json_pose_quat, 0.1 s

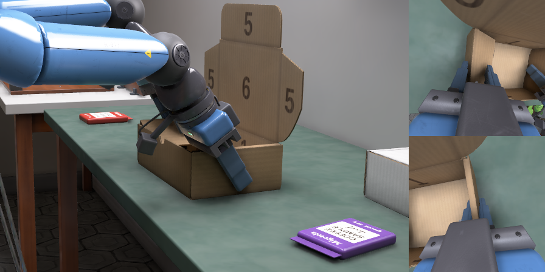R 450 -108 26, 56 2 -83, 3 -100 -1, 13. L 438 109 70, 41 -21 -89, -4 -98 21, 39. Base. Camera 10 -995 300, 39 90 -21, 92 -39 2
{"right": {"position": [0.450, -0.108, 0.026], "rotation": [0.009, -0.956, -0.014, -0.291], "gripper": 0.013}, "left": {"position": [0.438, 0.109, 0.070], "rotation": [0.108, 0.972, 0.005, 0.210], "gripper": 0.039}, "base": [0.000, 0.000, 0.000]}

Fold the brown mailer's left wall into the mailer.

{"right": {"position": [0.450, -0.106, 0.020], "rotation": [0.015, -0.954, -0.019, -0.299], "gripper": 0.009}, "left": {"position": [0.443, 0.117, 0.038], "rotation": [0.046, 0.965, 0.008, 0.259], "gripper": 0.029}, "base": [0.000, 0.000, -0.001]}
